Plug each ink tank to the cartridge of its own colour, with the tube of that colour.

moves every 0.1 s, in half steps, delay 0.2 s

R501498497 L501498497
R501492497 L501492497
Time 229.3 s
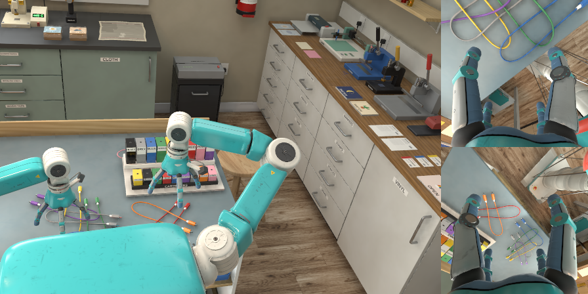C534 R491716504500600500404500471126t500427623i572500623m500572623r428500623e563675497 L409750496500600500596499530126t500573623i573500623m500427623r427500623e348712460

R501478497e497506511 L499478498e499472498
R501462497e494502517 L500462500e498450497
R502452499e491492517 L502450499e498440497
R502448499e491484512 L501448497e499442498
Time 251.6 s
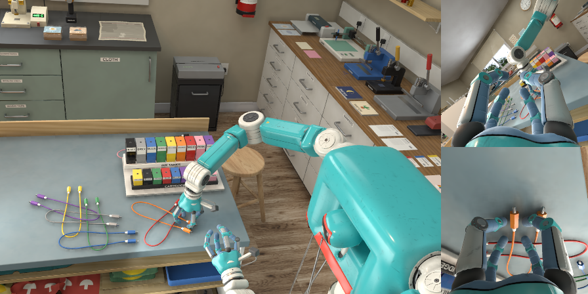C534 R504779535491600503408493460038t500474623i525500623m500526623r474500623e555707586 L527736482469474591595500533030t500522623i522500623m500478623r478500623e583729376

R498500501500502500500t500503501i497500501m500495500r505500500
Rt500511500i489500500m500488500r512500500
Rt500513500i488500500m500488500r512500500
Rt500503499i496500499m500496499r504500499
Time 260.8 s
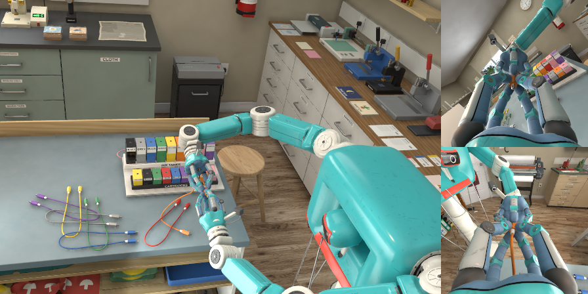C534 R514727519530526408427568495009t500485623i510500624m500507623r490500623e565705596 L516728513470474592595500531007t500512623i515500623m500492623r494500623e575721409

Rt500511494i483500490m500486491r515500491 Lt500490495i487501493m502512493r510502494
R504496500500498500500t500519488i472500479m500475480r525500481 Lt500497498i495501498m501504498r503501498
R504494502t500526481i463500467m500466468r534500469e498510497 L500496500t500501500i501500500m500499500r499500500
R495486519t500526481e502510499 L500496500499498498500t500502500i502500500m500498500r498500500
R488478544503500501500t500527481m500468471e503506501 Lt500503500i503500500m500497500r497500500
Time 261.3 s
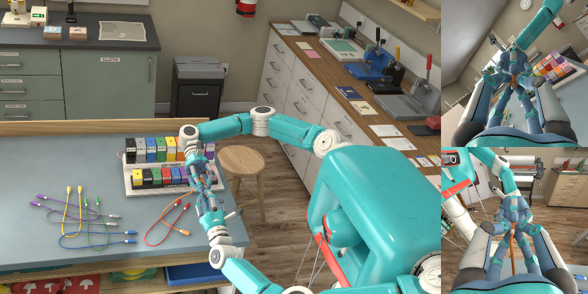C534 R515726519531526408427568494007t500485623i509500623m500505622r491500622e565706596 L516728513470474592595500531008t500513623i515500623m500491623r493500623e575721409

R484476573514500504500i466500469m500469471r533500471e508484509 Lt500503500i504500500m500496500r496500500
R486482597527500508500e510460517 L504498495t500507500i508500500m500489500r487500500
R496496610545502514500 L510504478i505500500
R507514613558502518500i466499469r533499471 L518510455i502500500m500492500
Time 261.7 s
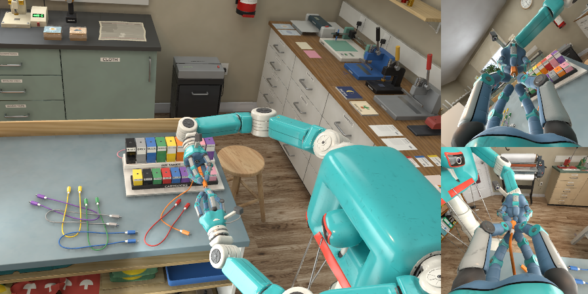C534 R512723530531532410426567499006t500485623i508500622m500505621r492500622e566702598 L516728513469474591595499532016t500517624i519500623m500488623r489500623e575722408

R512524615565504518500 L526518425
R511526613566504520500t500528479i464499466m500467469r534499469 L533524405i499500500
R510526614566504520500i465499467m500468470r534499469 L536526401
R510528614565506521500t500530477i463499463m500466466r536499466 L534522410
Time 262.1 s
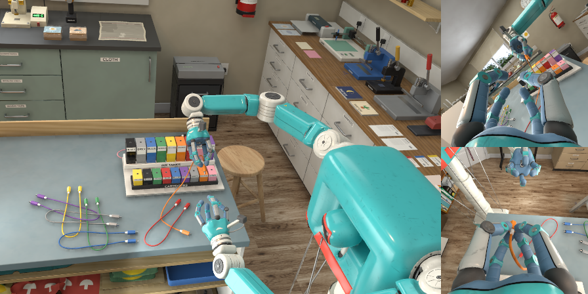C534 R512728556522570432419552528006t500485623i508500622m500505621r492500621e574688605 L520731500468475591595499532029t500521624i523500623m500479623r479500623e577726391

R510538611562504520500t500529477i463499464m500466467r535499466 L526516432
R508546603557502519500t500527480i464500465m500466466r535500468 L517510458
R503554590547502515500 L507504480
R501554575538502511500r534500468
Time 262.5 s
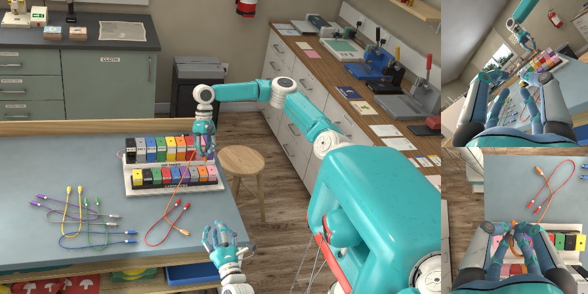C534 R514736581508596472415521548006t500486622i508500622m500505621r492500621e582677608 L526736483469475591595500532030t500522624i522500623m500478623r478500623e582728377

R501544555527500508500t500526482i465500468m500468469r533500471
R500528537518500504500 L503496501
R501514518508500502500
hold
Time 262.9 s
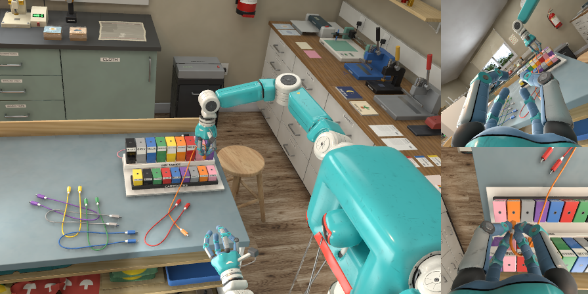C534 R514748597501600499414501551006t500485623i508500622m500505621r492500621e583677609 L527736481469475592595500532030t500522624i522500623m500478623r478500623e582728376

hold
hold
R503510489497500499500
R502526478494500497500
